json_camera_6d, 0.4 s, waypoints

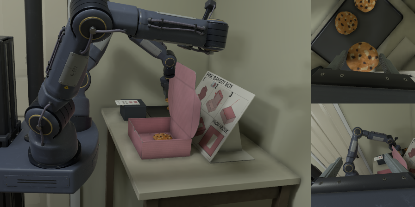R 58 -223 1100, -40 -22 89, 85 26 45, 110. L 95 -23 1765, 16 83 53, 78 22 -58, 85. Base. Camera 587, 6 -95 -29
{"right": {"position": [0.058, -0.223, 1.100], "rotation": [0.329, -0.941, -0.083, 0.854, 0.259, 0.451], "gripper": 0.110}, "left": {"position": [0.095, -0.023, 1.765], "rotation": [0.602, -0.507, 0.617, 0.783, 0.224, -0.580], "gripper": 0.085}, "base": [0.000, 0.000, 0.000]}

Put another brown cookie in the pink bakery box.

{"right": {"position": [0.059, -0.223, 1.100], "rotation": [0.328, -0.941, -0.084, 0.855, 0.258, 0.450], "gripper": 0.110}, "left": {"position": [-0.016, 0.001, 1.642], "rotation": [0.769, -0.433, 0.470, 0.607, 0.265, -0.749], "gripper": 0.083}, "base": [0.000, 0.000, 0.000]}
